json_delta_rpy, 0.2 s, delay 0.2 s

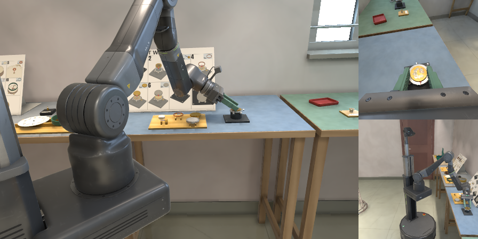R 675 97 59, 54 -62 -57, -76 -66 0, 38. Base. Camera -140 -561 403, 58 73 -36, 77 -63 -4

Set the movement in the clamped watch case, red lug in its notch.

{"arm": {"position": {"x": -0.5, "y": 0.1, "z": 3.6}, "grip": 0.45}}
